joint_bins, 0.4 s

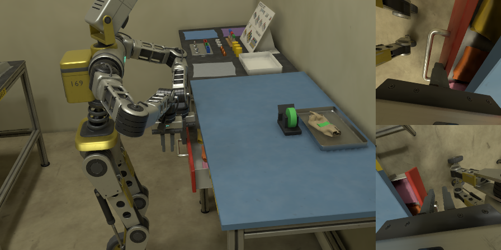R joints 73 73 -94 144 74 -81 -17, 247 -229 930, -4 4 -100, -100 2 4, 20. L joints 71 14 -105 105 64 -75 6, 321 -17 838, 4 -5 -100, 100 -2 4, 0. Torso joints 463. Base. Camera 239 -1640 1713, 6 90 -44, 99 -9 -6

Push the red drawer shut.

128 128 128 128 129 128 128 46 133 126 130 110 139 134 111 0 127 128 128 128
